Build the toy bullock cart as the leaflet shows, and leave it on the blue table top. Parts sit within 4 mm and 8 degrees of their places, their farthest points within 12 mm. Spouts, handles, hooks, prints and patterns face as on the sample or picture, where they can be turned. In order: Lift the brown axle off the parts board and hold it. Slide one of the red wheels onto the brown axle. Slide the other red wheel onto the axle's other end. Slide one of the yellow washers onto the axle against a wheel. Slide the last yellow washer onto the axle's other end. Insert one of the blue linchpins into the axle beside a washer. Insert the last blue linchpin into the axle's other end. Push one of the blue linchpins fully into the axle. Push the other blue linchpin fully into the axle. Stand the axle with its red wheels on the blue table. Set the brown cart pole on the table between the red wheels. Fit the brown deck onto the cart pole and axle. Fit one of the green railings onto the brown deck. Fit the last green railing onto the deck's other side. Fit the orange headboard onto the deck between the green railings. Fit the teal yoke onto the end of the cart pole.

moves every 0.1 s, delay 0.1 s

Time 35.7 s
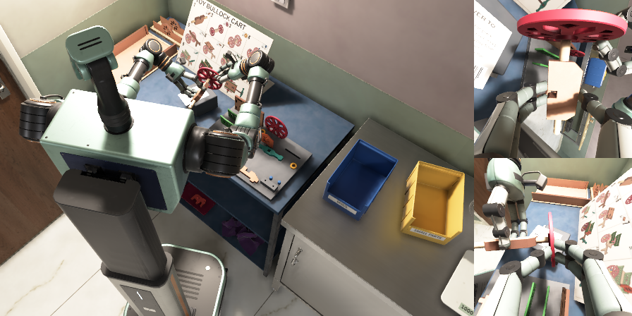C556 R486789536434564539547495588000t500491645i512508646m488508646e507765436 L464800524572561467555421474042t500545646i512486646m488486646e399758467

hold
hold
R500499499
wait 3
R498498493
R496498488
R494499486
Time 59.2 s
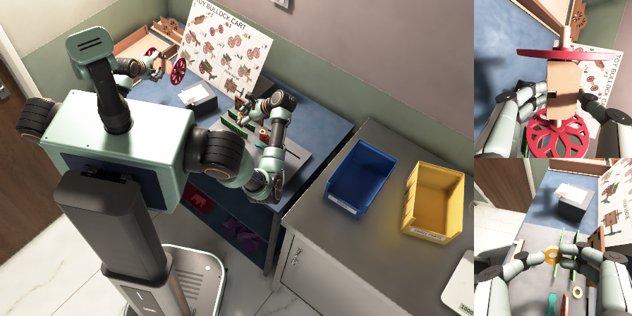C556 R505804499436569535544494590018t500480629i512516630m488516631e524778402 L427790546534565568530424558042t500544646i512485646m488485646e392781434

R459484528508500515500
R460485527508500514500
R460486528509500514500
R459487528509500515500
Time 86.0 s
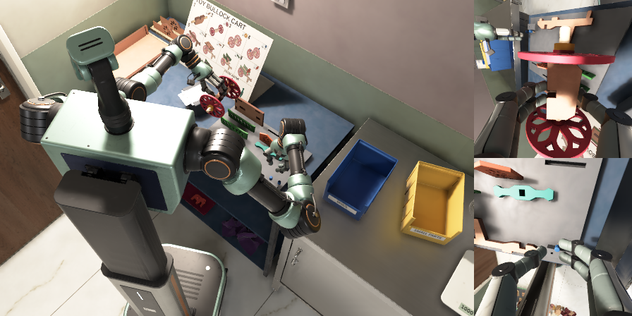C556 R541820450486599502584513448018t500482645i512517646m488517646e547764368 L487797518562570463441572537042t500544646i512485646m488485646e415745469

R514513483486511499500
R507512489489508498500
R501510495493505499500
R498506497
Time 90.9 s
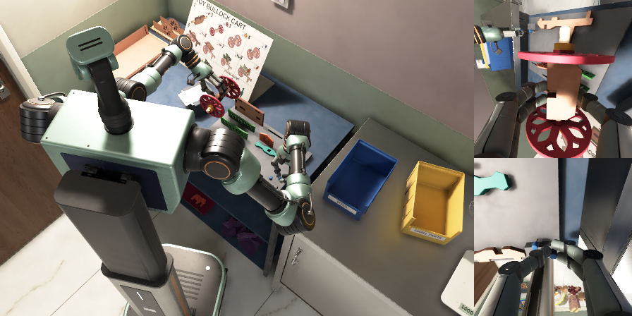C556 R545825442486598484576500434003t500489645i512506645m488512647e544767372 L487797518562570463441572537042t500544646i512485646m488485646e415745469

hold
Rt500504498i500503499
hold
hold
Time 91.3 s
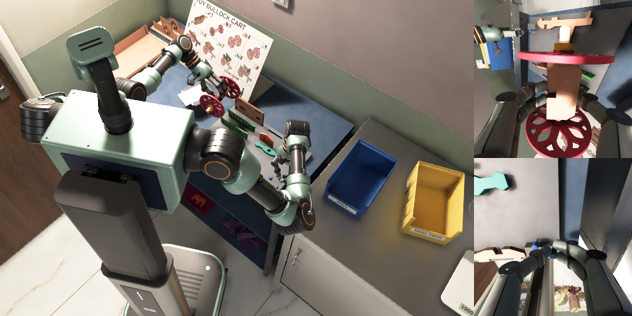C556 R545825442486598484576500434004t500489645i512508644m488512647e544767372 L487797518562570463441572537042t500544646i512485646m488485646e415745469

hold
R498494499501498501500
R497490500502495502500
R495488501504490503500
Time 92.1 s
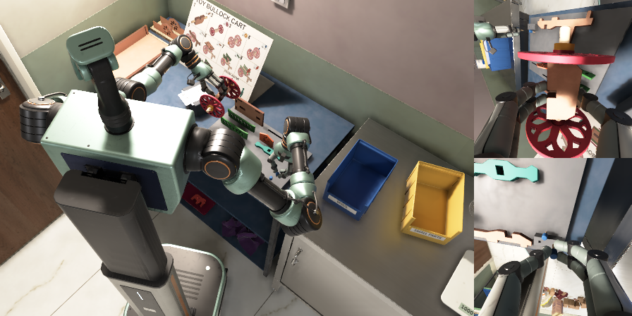C556 R542819444483598490589511455004t500489645i512509644m488512647e548764370 L487797518562570463441572537042t500544646i512485646m488485646e415745469

R487488506507483504500
R487488506508482504500
R487488507508482504500
R486489507508483503500
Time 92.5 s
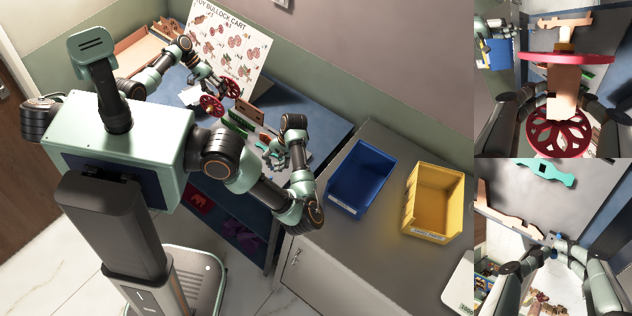C556 R537814447479598496596520481004t500489645i512509644m488512647e549763370 L487797518562570463441572537042t500544646i512485646m488485646e415745469

R486489507508483503500
R487490507508483503500
R487490507509483502500
R487490507509483502500
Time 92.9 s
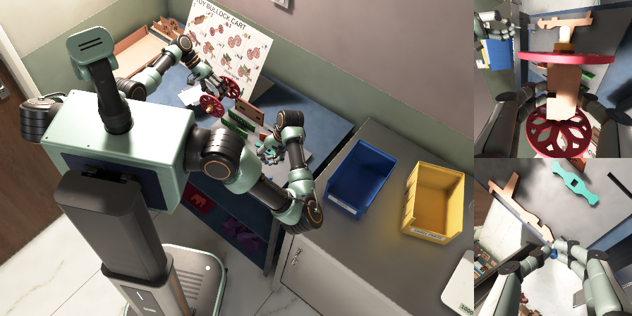C556 R531810451475597501596525510004t500489645i512509644m488512647e549763371 L487797518562570463441572537042t500544646i512485646m488485646e415745469

R487490508509483502500
R487490509509483501500
R488491508509483501500
R487491508510483501500
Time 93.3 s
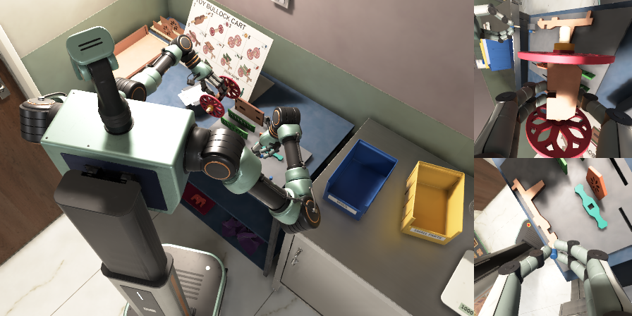C556 R526806455472596508590524537004t500489645i512509644m488512647e547765372 L487797518562570463441572537042t500544646i512485646m488485646e415745469

R487491508510483501500
R488491507509484500500
R488491507510484500500
R488492508510483500500
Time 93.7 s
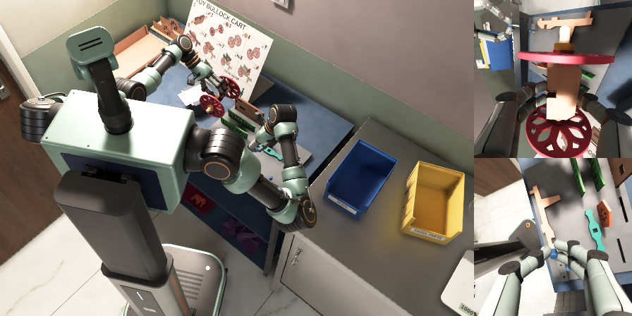C556 R521803459468594513577517561004t500489645i512509644m488512647e545767374 L487797518562570463441572537042t500544646i512485646m488485646e415745469

R488492508510483500500
R488492509510484499500
R488492508511484499500
R488492508511484499500
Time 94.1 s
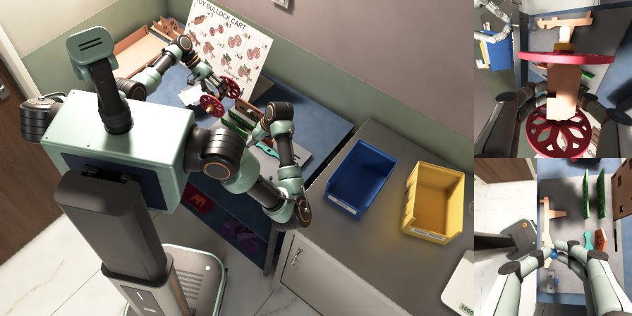C556 R516800463465592519559506580004t500489645i512509644m488512647e542769376 L487797518562570463441572537042t500544646i512485646m488485646e415745469

R489492508511484498500
R489492509511484498500
R488493509511484498500
R489494508511484497500
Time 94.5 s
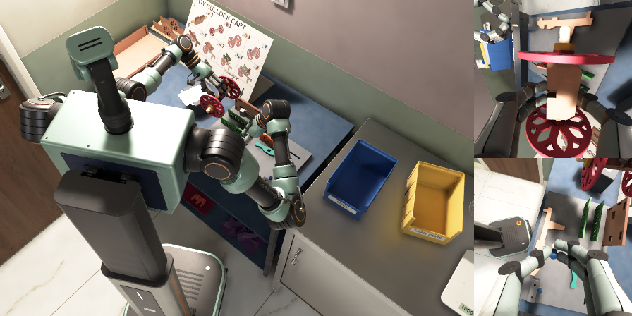C556 R511797468461589526535488593004t500489645i512509644m488512647e538773379 L487797518562570463441572537042t500544646i512485646m488485646e415745469

R489493508512484497500
R489493508512485497500
R489493509512485497500
R489494509512485497500
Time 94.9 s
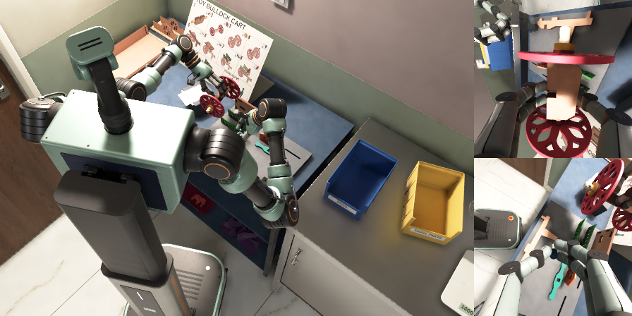C556 R507794472459586531515473595004t500489645i512509644m488512647e535775380 L487797518562570463441572537042t500544646i512485646m488485646e415745469

R489494508512485496500
R489494508512485496500
R490494508512486496500
R490495508512486496500
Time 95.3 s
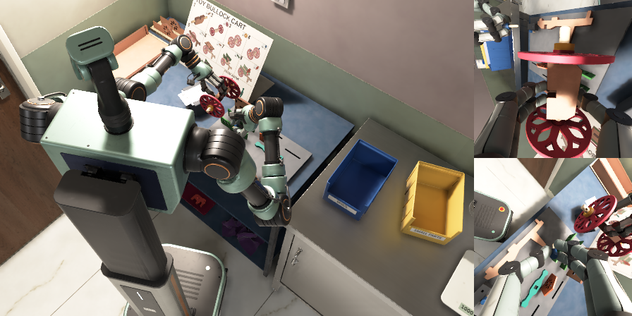C556 R503792476456582536492456589004t500489645i512509644m488512647e530778382 L487797518562570463441572537042t500544646i512485646m488485646e415745469

R489495509512486495500
R490495509512486495500
R490495508513486495500
R490496508513486494500
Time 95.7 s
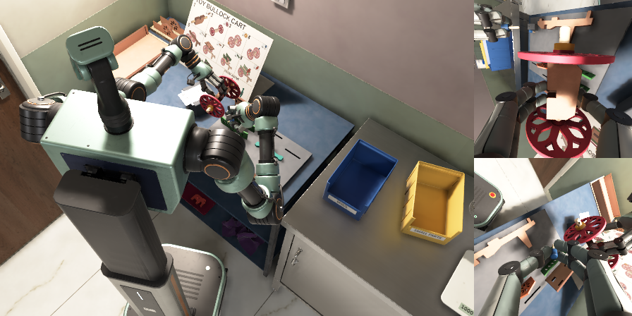C556 R499790480453578541470442576004t500489645i512509644m488512647e525780385 L487797518562570463441572537042t500544646i512485646m488485646e415745469

R490496508513487494500
R490496508513487494500
R490497508513487494500
R490497508513487494500
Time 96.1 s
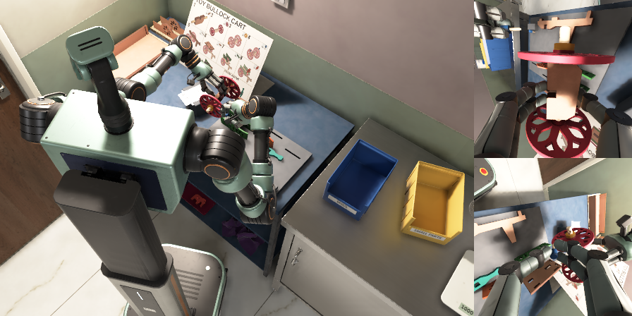C556 R495789485451574546451433555004t500489645i512509644m488512647e519782386 L487797518562570463441572537042t500544646i512485646m488485646e415745469

R491497508513488493500
R491497509514488493500
R490498508514488493500
R490500508514488492500
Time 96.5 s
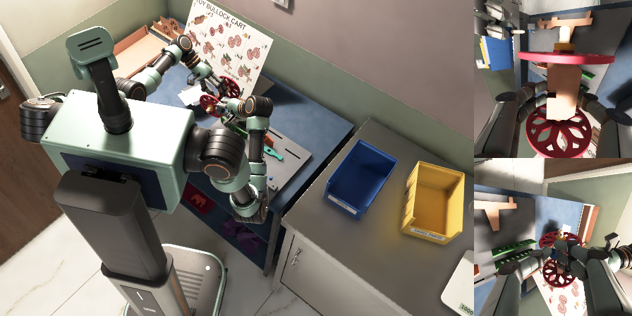C556 R491788489449569551436430531004t500489645i512509644m488512647e514784388 L487797518562570463441572537042t500544646i512485646m488485646e415745469

R490501507514488492500
R491502507513489493500
R491503506512490493500
R490506505508493495500
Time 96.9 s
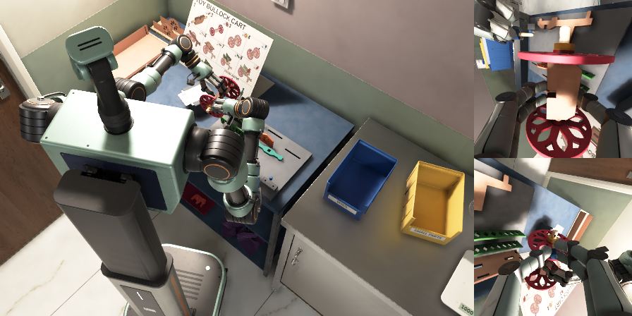C556 R487789493447564556425434505004t500489645i512509644m488512647e508785388 L487797518562570463441572537042t500544646i512485646m488485646e415745469

R491507504504497497500
R494505502502499499500
R497501500
hold
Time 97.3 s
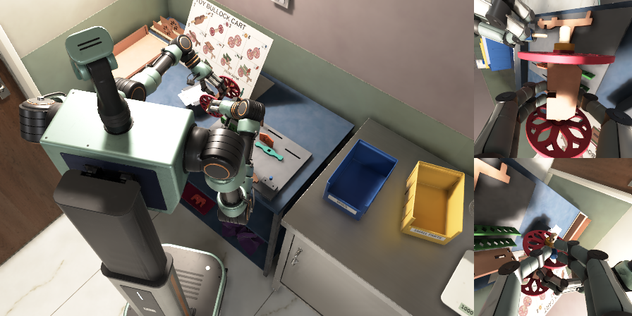C556 R484792494447563557422437498004t500489645i512509644m488512647e502786388 L487797518562570463441572537042t500544646i512485646m488485646e415745469

hold
hold
hold
R497501501499499500500
R495504503
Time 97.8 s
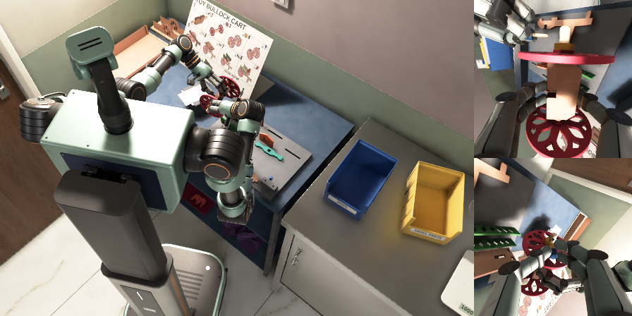C556 R484792494447563557423437498004t500489645i512509644m488512647e502786388 L487797518562570463441572537042t500544646i512485646m488485646e415745469

R494505503
R494505502
R495504501 L499498498
R496503501
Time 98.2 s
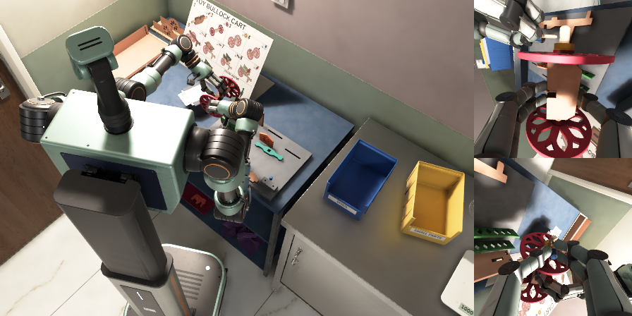C556 R482794496446563556423437498004t500489645i512509644m488512647e498786390 L487797518562570463441572537042t500544646i512485646m488485646e415745469

R497502500
hold
hold
hold
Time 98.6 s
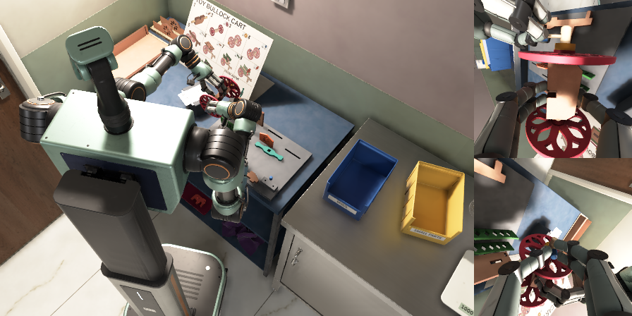C556 R481795496446563556423437498004t500490645i512509644m488512647e497786390 L487797518562570463441572537042t500544646i512485646m488485646e415745469

R500498499t500502499i500503501m500497499
Rt500501500i500501500m500499500
R500498499t500498500i500501500m500502500
R500498498t500497500i500502500m500503500
R501496496t500496500i500504500m500504500
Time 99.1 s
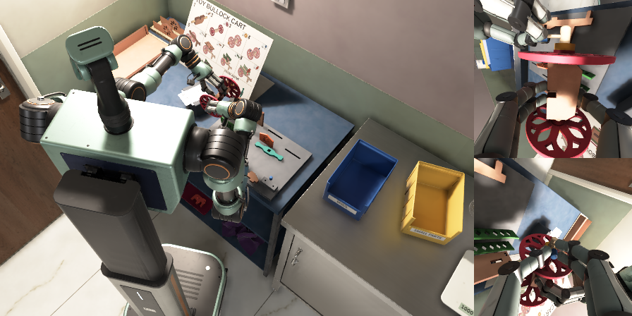C556 R482795496447563556423437498006t500489645i512511644m488513647e497786390 L487797518562570463441572537042t500544646i512485646m488486646e415745469

R504494494499500501500i500502500
R508489490498501501500t500496500i500502501m500503500
R513485486496503502500t500496500i500502502
R514486485491507504500i500503502
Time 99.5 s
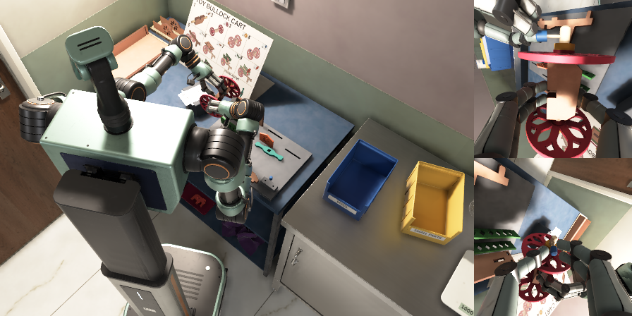C556 R484792493446564555423436500015t500484645i512514645m488517647e505785388 L487797518562570463441572537042t500544646i512485646m488486646e415745469

R514489486488510506500
R513494487486511507500i500502501
R512499488486512507500
R511502490486512507500
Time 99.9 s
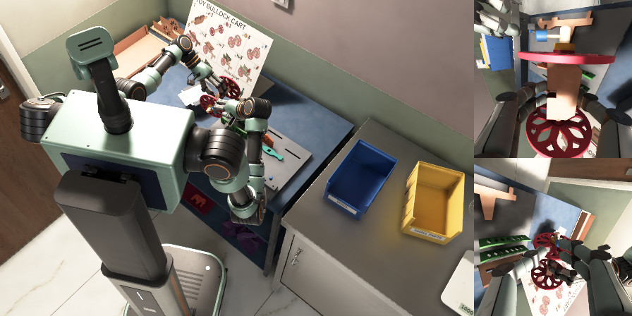C556 R490788488448568552430432520018t500482645i512516646m488518647e513784387 L487797518562570463441572537042t500544646i512485646m488486646e415745469

R511504490486512506500
R511506490486513506500
R511508490486513506500
R511508491487513505500
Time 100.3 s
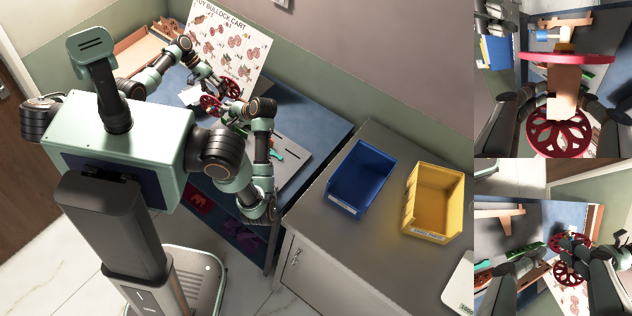C556 R495790484450573546443432546019t500482645i512517647m488518647e521782385 L487797518562570463441572537042t500544646i512485646m488486646e415745469

R510508491487514505500
R510509491487514505500
R510510491487514505500
R511510490487514504500
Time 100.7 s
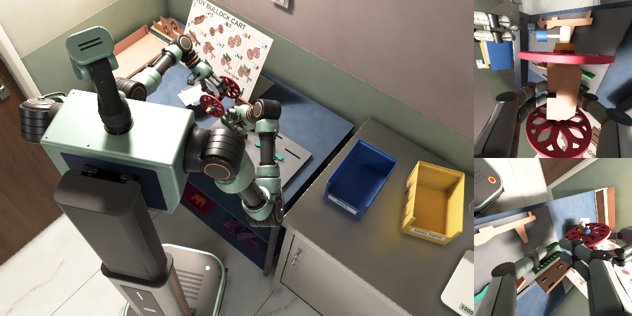C556 R501795480453579541462441571019t500482645i512517647m488518647e527779382 L487797518562570463441572537042t500544646i512485646m488486646e415745469

R511510490487514504500
R511509490487514504500
R510509491487515503500
R510509491488515502500
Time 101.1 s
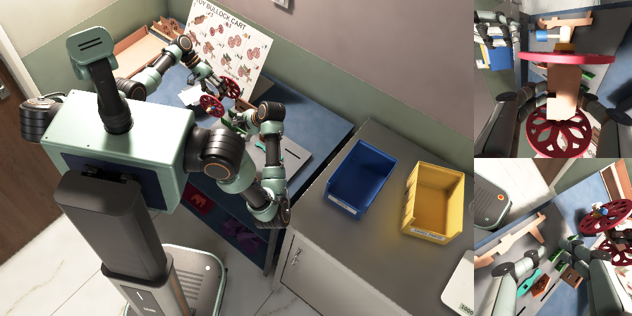C556 R506799476456583535481453586019t500482645i512517647m488518647e530778381 L487797518562570463441572537042t500544646i512485646m488486646e415745469

R510509490488515503500
R511509490488515503500
R511509490488515502500
R511509490489516502500
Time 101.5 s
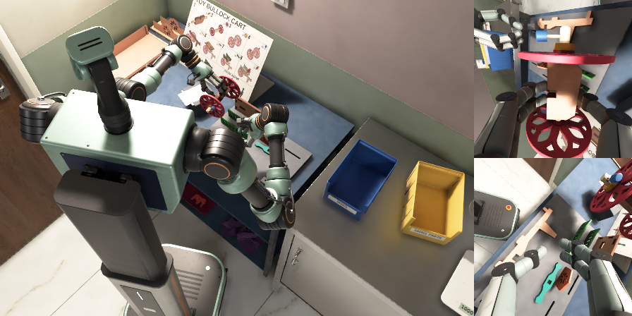C556 R511804472460587528506472596019t500482645i512517647m488518647e533776379 L487797518562570463441572537042t500544646i512485646m488486646e415745469

R510508490489516501500
R510508490489516501500
R510507491489515501500
R510507490489516501500
